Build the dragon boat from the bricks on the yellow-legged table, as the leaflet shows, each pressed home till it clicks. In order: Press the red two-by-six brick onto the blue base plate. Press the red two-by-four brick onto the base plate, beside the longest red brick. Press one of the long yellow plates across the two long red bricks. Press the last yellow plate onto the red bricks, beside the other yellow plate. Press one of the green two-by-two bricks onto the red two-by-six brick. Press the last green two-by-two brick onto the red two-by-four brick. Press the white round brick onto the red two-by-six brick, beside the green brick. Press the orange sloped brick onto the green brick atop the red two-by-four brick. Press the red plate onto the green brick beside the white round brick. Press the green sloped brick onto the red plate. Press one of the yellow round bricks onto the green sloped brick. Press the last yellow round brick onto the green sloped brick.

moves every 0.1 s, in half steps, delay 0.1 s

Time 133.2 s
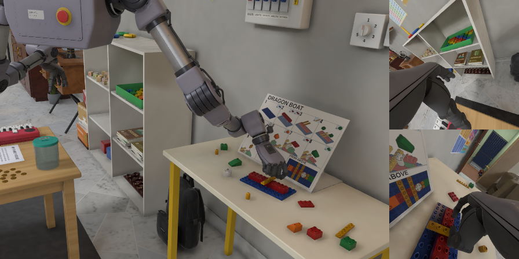C521 R580658539505600501557498418009t515529608i522563609m505543570r489541561l473537556e509576507 L338615669500600500476500403096t515512623i526395624m505394625r484394622l460398603e318585568

R502516496496500502500
R498518496m500500501r500500501
R498514498r500500501
R496514498
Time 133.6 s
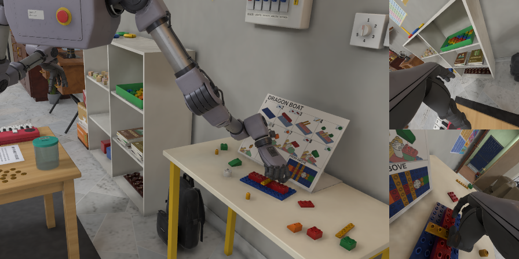C521 R581661537502600496557495418008t515530608i522563610m505543574r489540565l473537559e508577513 L338615669500600500476500403096t515512623i526395624m505394625r484394622l460398603e318585568

R496514496
R494514494t500498501
R494510494
R496498498
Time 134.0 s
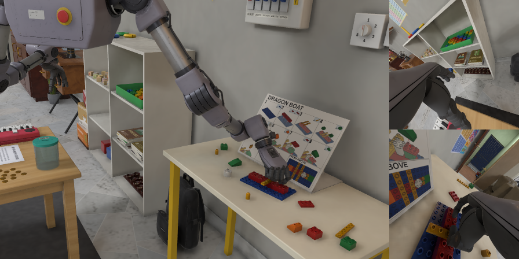C521 R582662538502600496557495418008t516530607i522563610m505543574r489540566l473537559e508577514 L339615669500600500476500403096t515512623i526395624m505394625r484394622l460398603e318585568

R496488500t499498502
R500488502t499498502
R502492502t500500501
Rt500501500
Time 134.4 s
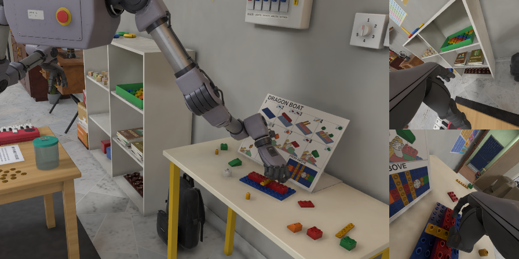C521 R581660537502600496557495418010t515528609i522563610m505543574r489540566l473537559e509577512 L338615669500600500476500403096t515512623i526395624m505394625r484394622l460398603e318585568

Rt500501499
R500496500
R500474500
R502448500
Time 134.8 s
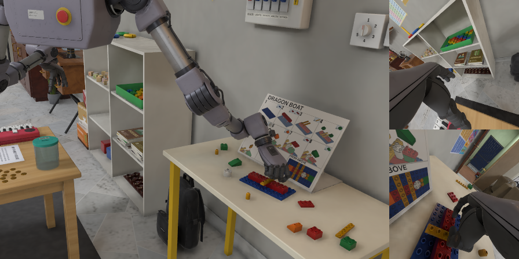C521 R581659538502600496557495418009t515529609i522563610m505543574r489540566l473537559e509577512 L338615669500600500476500403096t515512623i526395624m505394625r484394622l460398603e318585568

R504420498502500500500
R502406498504500502500
R502422498504500504500
R500450500504500506500
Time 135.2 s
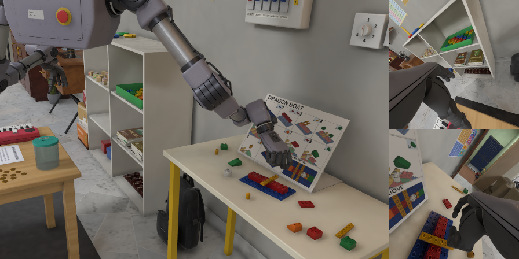C521 R581647538503600497557496418009t515529608i522563610m505543574r489540566l473537559e516567500 L338615669500600500476500403096t515512623i526395624m505394625r484394622l460398603e317585568

R498476502504500506500
hold
R500498500
hold
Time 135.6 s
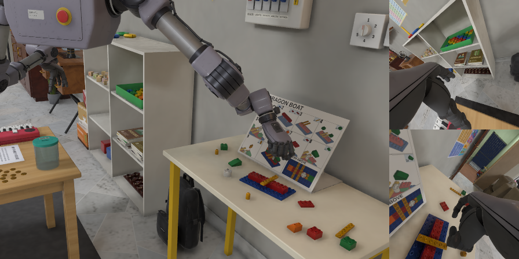C521 R581637538500600500557500418009t515529608i522563610m505543574r489540566l473537559e522559495 L338615669500600500476500403096t515512623i526395624m505394625r484394622l460398603e317585568

B500499499
B499492492
B496479479
B493464464
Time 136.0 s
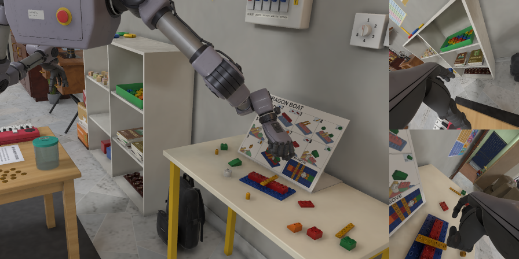C521 R581638536500600500556500417009t515529608i522563610m505543574r489540566l473537559e523558494 L340614670500600500475500403096t515512623i526395624m505394625r484394622l460398603e319585568

B491452452
B490445445
B489443442
B489444443
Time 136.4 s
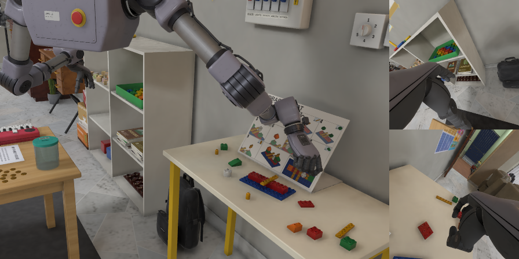C521 R599637504500600500545500411009t515529608i522563610m505543574r489540566l473537559e535558471 L377615668500600500463500407096t515512623i526395624m505394625r484394622l460398603e342585571

B490450450
B493462462
B495475475
B498490489
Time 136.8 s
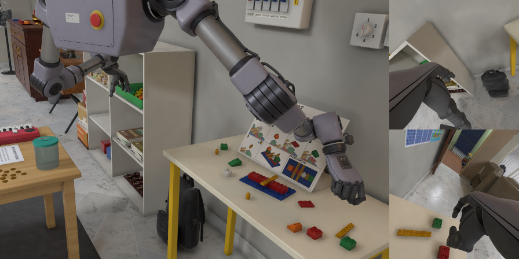C521 R613637465500600500531500405009t515529608i522563610m505543574r489540566l473537559e544558442 L418615660500600500450500414096t515512623i526395624m505394625r484394622l460398603e369585570

hold
hold
hold
hold
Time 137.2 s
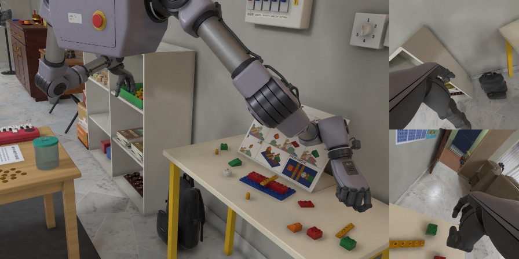C521 R613637461500600500529500404009t515529608i522563610m505543574r489540566l473537559e545558438 L422614660500600500448500415096t515512623i526395624m505394625r484394622l460398603e372585569

hold
hold
R509504519500492500500t500499500i500502500
R520512537500482500500t500497500i500504500
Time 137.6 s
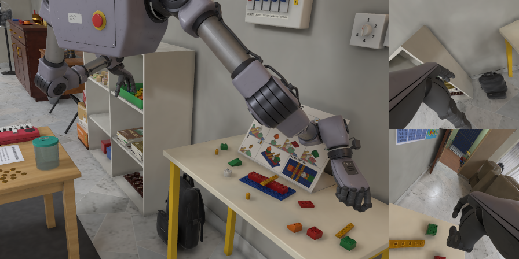C521 R614637461500600500529500404009t515529608i522563610m505543574r489540566l473537559e545558438 L422615659500600500448500415096t515512623i526395624m505394625r484394622l460398603e371585569

R529534554500476500500
R532556560500474498500
R530574556500474498500
R523582545500480498500
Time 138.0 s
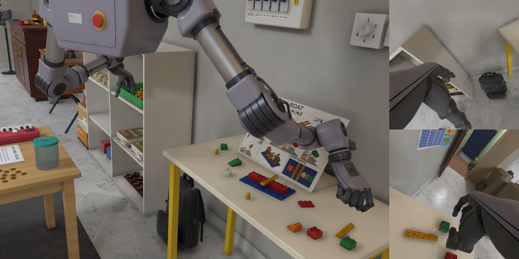C521 R619644471500600500544500410014t515526608i523567610m505543574r489540566l473537559e542570451 L422615659500600500448500415096t515512623i526395624m505394625r484394622l460398603e372585569

R514574527500486498500
R505554514
R502532502
hold
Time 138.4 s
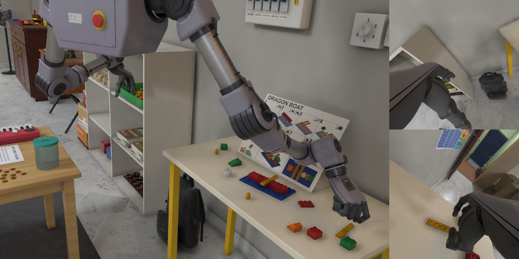C521 R623659477500600500553500415014t515526608i523567610m505543574r489540566l473537559e540578468 L422615659500600500448500415096t515512623i526395624m505394625r484394622l460398603e372585569

hold
R500500500500500500500
R500500500
R500502500
R500516500
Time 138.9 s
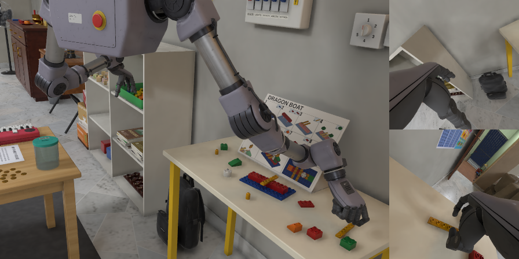C521 R623660477500600500553500415014t515526608i523567610m505543574r489540566l473537559e539579470 L422615659500600500448500415096t515512623i526395624m505394625r484394622l460398603e372585569

R502532500
R500540500
R500538500
R500528500
